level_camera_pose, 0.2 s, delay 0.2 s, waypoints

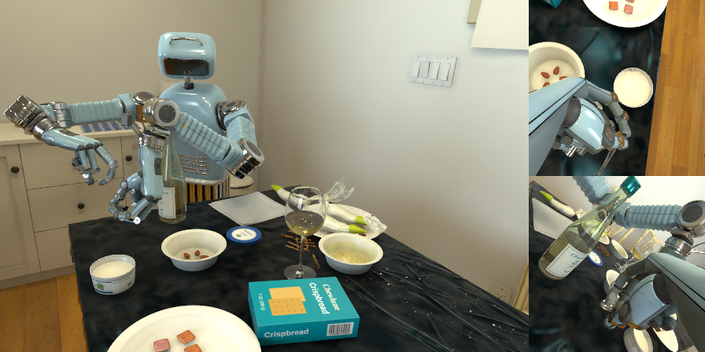R -427 357 937, 10 99 -14, 99 -11 -10, 17, tips 16 72 126, 26 105 128, 7 106 127, -10 63 72, -21 60 63. L -325 375 802, -87 49 0, -45 -80 39, 0, tips 16 -76 125, 25 -88 127, 5 -89 126, -10 -64 57, -22 -63 51. Camera 513, 1 33 94, 100 -4 0
R393589484510599486599489490017t500500500i500500500m500500500r500500500l500500500 L419594450413549500455420539000t500500500i500500500m500500500r500500500l500500500

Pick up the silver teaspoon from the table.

R393589484509599486599489490017r500500499l501500500 L425589441413547484451422539000t502489495i498506497m501507497l501501500
